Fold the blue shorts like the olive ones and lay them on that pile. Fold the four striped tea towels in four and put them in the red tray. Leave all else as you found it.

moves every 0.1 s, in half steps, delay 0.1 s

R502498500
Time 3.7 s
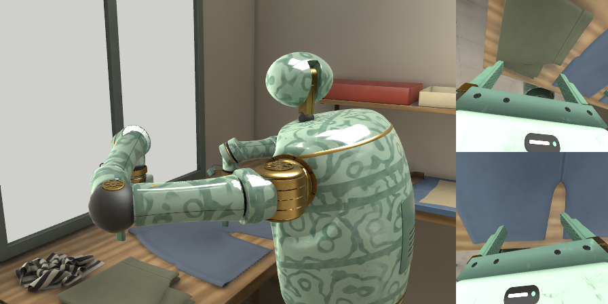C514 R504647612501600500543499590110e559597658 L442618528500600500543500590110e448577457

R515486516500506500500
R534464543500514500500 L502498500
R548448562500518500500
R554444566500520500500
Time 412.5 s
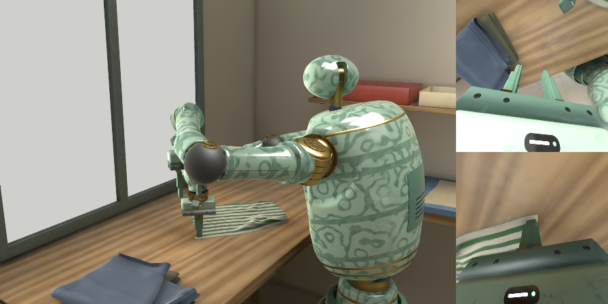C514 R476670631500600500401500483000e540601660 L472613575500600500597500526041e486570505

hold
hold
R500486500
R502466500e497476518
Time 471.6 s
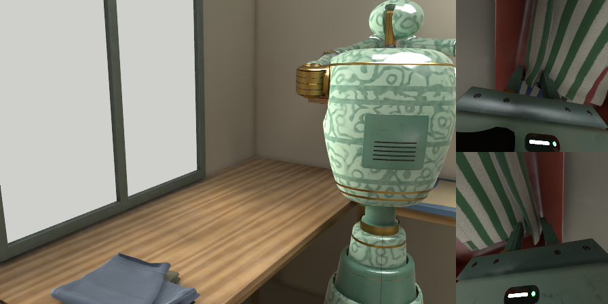C514 R698568770520593531550463578036e732521696 L667566787520593531450537422037e601532725

R498500500 L498498498
L496498498
hold
hold
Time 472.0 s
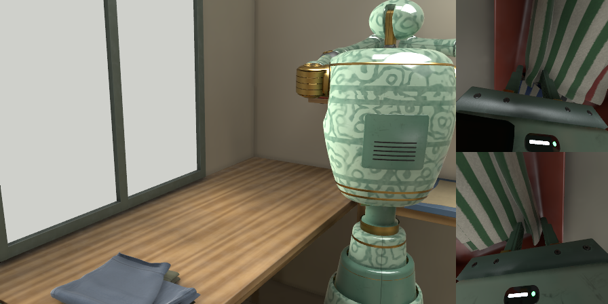C514 R697568770520593531550463578036e731521696 L666566787520593531450537422037e601532725

hold
R500498498500500500493 L500500500500500500492
hold
hold
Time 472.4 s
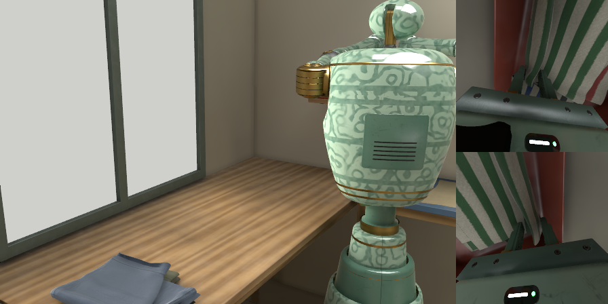C514 R697568770520593531550463578029e731521696 L666566787520593531450537422029e601532725

L500498498
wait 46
R498500500500500500490 L500500498500500500490
R498500500500500500490 L500500498500500500490
L500500500500500500503
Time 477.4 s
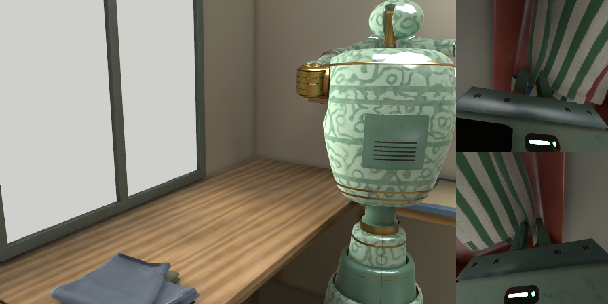C514 R697568770520593531550463578019e731521696 L666567787520593531450537422019e601532725

hold
L500498498
R500498498500500500494 L500498498502500500490
R500500498 L498498498502500500490
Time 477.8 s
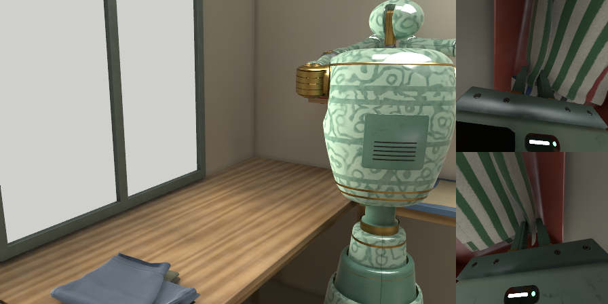C514 R697568770520593531550463578019e731521696 L667567787520593531450537422019e601532725

R500500498500500500494
hold
hold
hold
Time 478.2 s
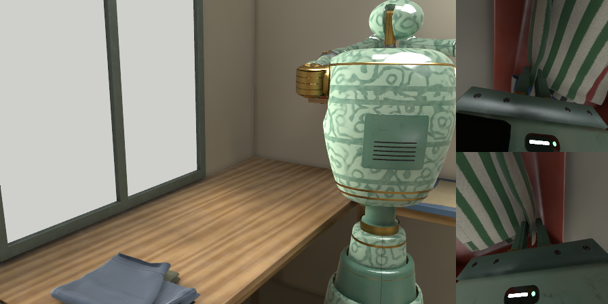C514 R697568770520593531550463578013e731521696 L666567787520593532450537422013e600532726

R500498498500500500494 L500500498500500500494
R500498498500500500494 L500500498500500500494
L500500500500500500495
L500498500500500500495
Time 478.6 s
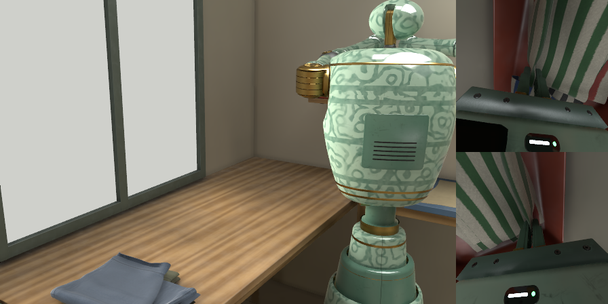C514 R697568770520593531550463578006e731521696 L666567787520593531450537422010e600532726

hold
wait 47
R498496498 L500496498
R498492498 L500494498
R498490498 L500490498
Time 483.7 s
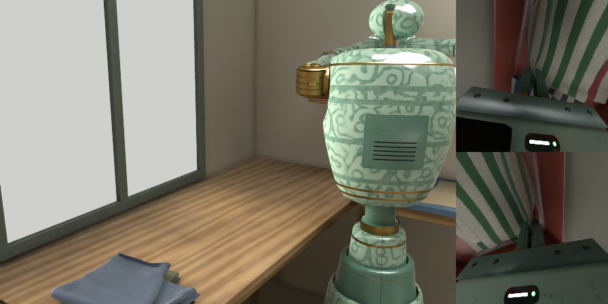C514 R697568770520593531550463578006e731521696 L666566787520593531450537422008e600532725

R498490496 L498490498
R498492496 L498490498
R500490496 L498490498
R496482492 L498482494498500500500
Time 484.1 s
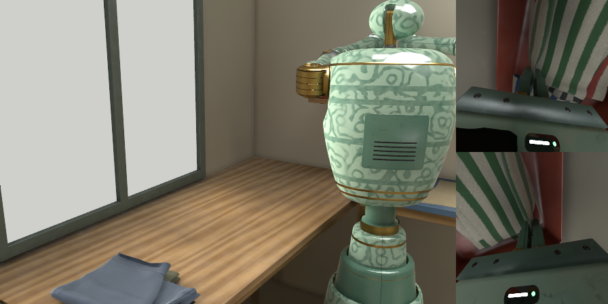C514 R697567770519593531550463578006e731520696 L666565787520593531450537422008e600531725

R494474488498500500500 L496476490
R492472486 L494472488498500500500
R489472484498500502500 L490470488498500502500
R485464477496500502500 L487462482496500502500
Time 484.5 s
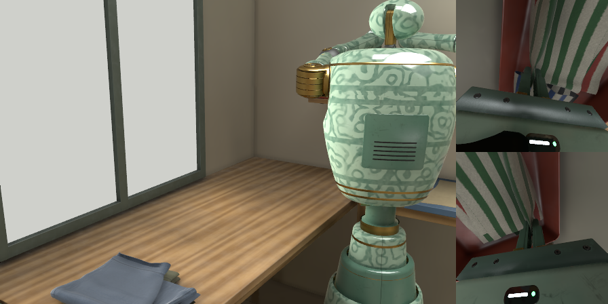C514 R696562768519593530550464579006e731517695 L665560785520593530450536422008e600529725

R481454469496502502500 L483454473496500502500e478470503
R477450465496500502500 L479452467496500502500
R475450465494500502500 L475450467494500504500
R477452467494500504500 L477450469494500504500
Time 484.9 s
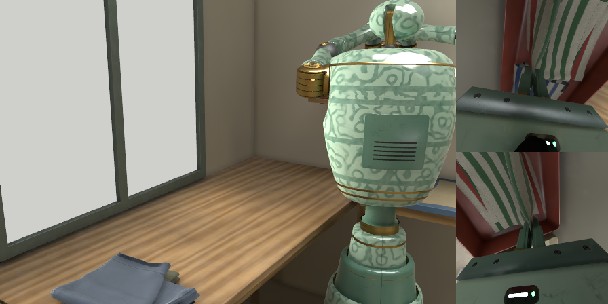C514 R692553762518594528551467579006e730511693 L662552780518594528449533421008e596523726

R479452467494500504500 L479450471494500504500
R477454465494500504500 L479456467494500504500
R475458463494500502500 L477458465494500502500
R477460463494500502500 L475460465494500504500
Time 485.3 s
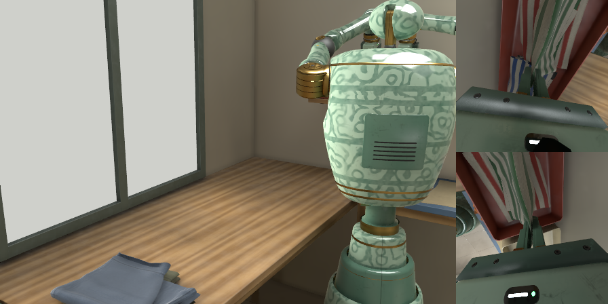C514 R687543755515596524552471581006e728503690 L658542774515596524448529419008e592517725

R477460465492500504500 L475460465492500504500
R477460465492500504500 L477460465492500504500
R477464465494500504500 L479462467494500504500
R485476477 L485476479
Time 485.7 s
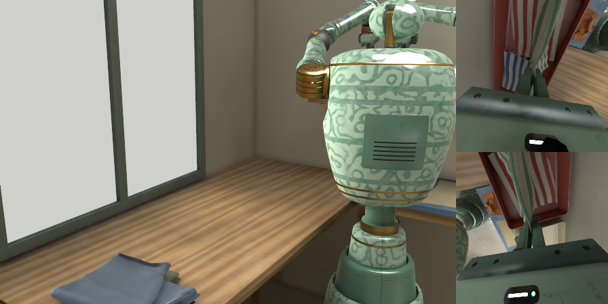C514 R682535748513597520552477582006e725497687 L652533767513597520447524418008e588512724

hold
L500500500
L500500500498500500500
L500498498
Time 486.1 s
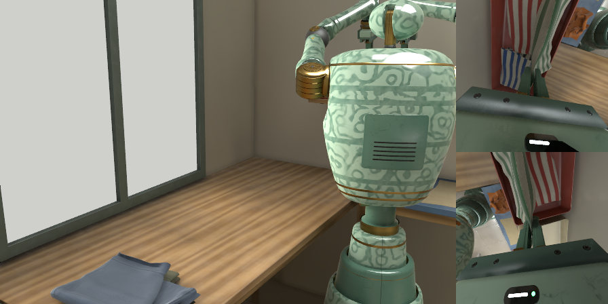C514 R680532745512598519552478582006e724495686 L651530764512598519447522418008e587509723

hold
hold
hold
hold
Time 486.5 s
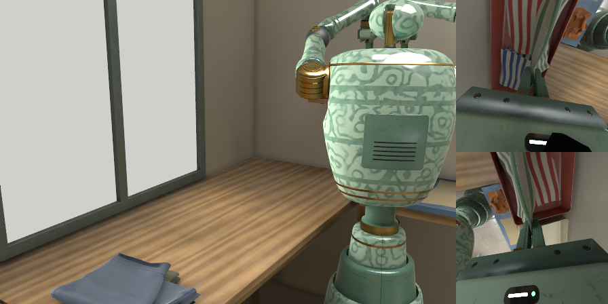C514 R680532745512598519552478582006e724495686 L651530764512598518447522418008e587509723

hold
hold
hold
hold
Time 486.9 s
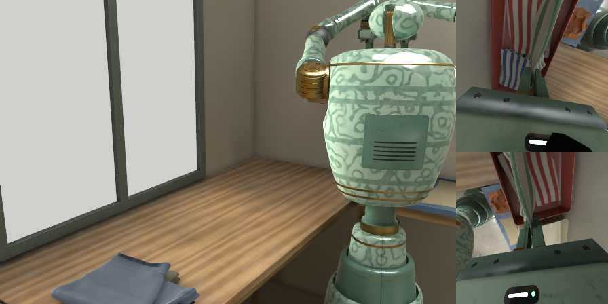C514 R680532745512598519552478582006e724495686 L651530764512598518447522418008e587509723

hold
hold
hold
hold
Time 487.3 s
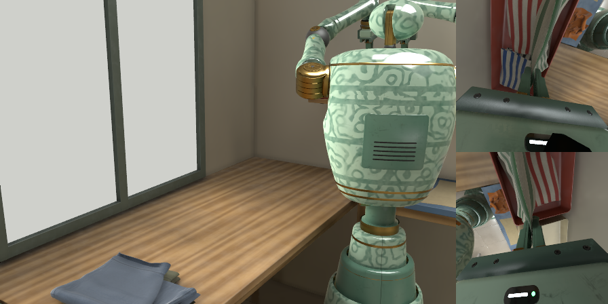C514 R680532745512598519552478582006e724495686 L651530764512598518447522418008e587509723

hold
hold
hold
hold
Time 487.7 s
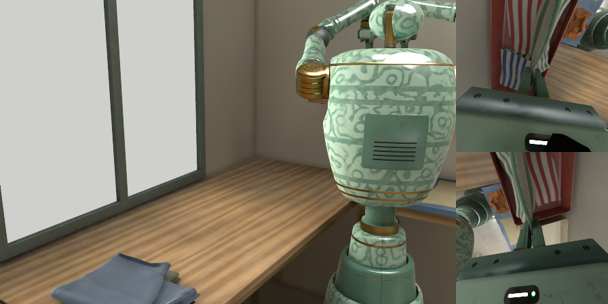C514 R680532745512598519552478582006e724495686 L651530764512598518447522418008e587509723

hold
hold
hold
hold
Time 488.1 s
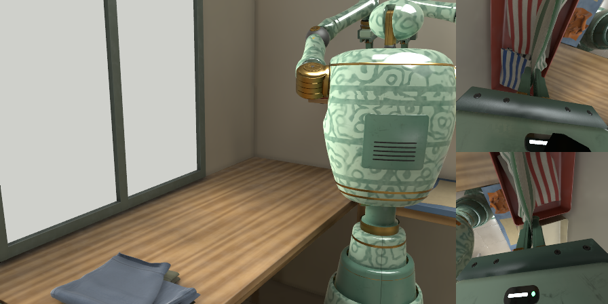C514 R680532745512598519552478582006e724495686 L651530764512598518447522418008e587509723

hold
hold
hold
hold
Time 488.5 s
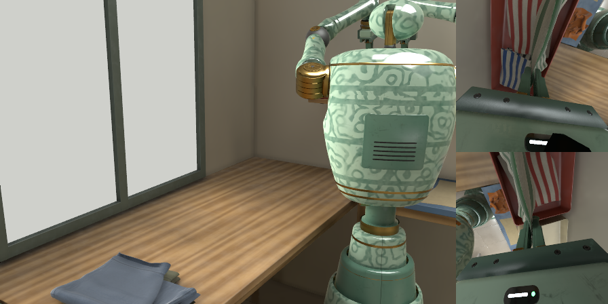C514 R680532745512598519552478582006e724495686 L651530764512598518447522418008e587509723

R489486484 L489486484
R479472469 L481472469
R475464459 L475464459
R474468457 L474466457
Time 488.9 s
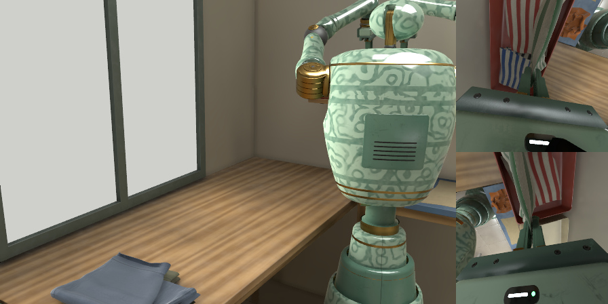C514 R678530743512598519552478582006e723492684 L649528762512598518447522418008e584507723

R472486457 L472484457
R470502453 L470502455
R468510449 L468510451
R470512451 L468512451
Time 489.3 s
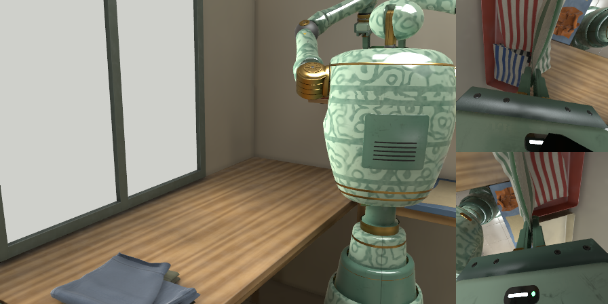C514 R673526733512597519552478582006e722488680 L643524752512598519447522418008e575503722

R483524473 L483526471
R498540496 L498540496
R508548512 L508548512
R511546516 L510546514
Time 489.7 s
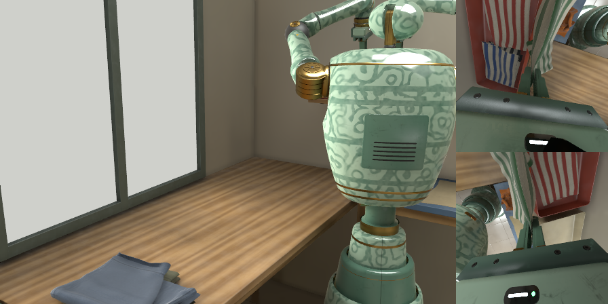C514 R668531727512597519552477582006e723488680 L639530746512598519447522418008e567505723

R517538523 L517538521
R523530535 L523530535
R530530545 L530530545
R530530549 L532532547
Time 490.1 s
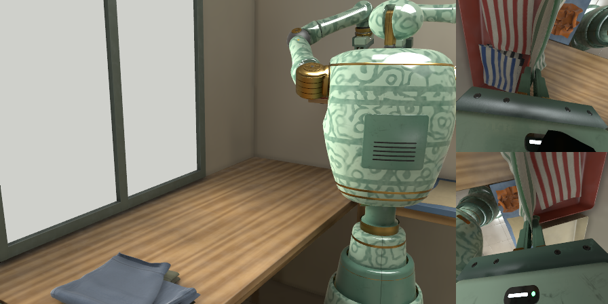C514 R672540733512598519552478582006e726493683 L642538752512598518447521418008e571512726

R530528547 L530530547
R527528541 L526528543
R521530533 L521530533
R517534525 L517534525
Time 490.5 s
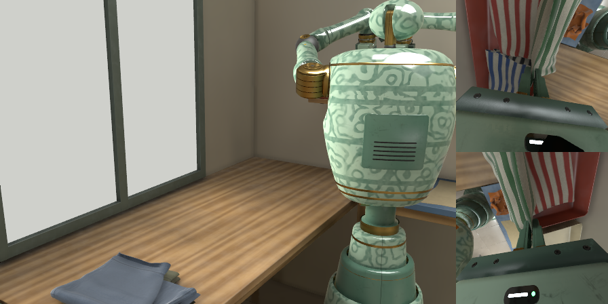C514 R678547743512598518552478582006e728500688 L649545762511598517447521418008e579517728

R515536521502500498500 L515536521504500498500
R513534520 L513534520
R513534520502500500500 L513536520
R513534522504500500500 L515536521502500498500
